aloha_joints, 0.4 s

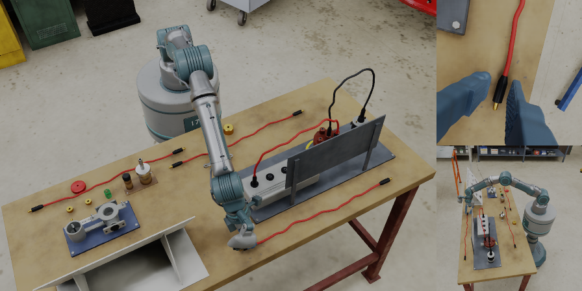R joints 18 61 62 15 47 72, 768 -193 34, 24 12 -96, 96 -19 21, 26. Torso joints 195. Base. Camera 1316 -594 1212, -59 34 -73, 55 83 -6
[0.318, 1.059, 1.082, 0.267, 0.821, 1.263, 0.28, 0.195, 0.000, 0.000, 0.000]

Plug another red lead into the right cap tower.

[0.328, 1.107, 1.044, 0.272, 0.810, 1.248, 0.28, 0.195, 0.000, 0.000, 0.000]
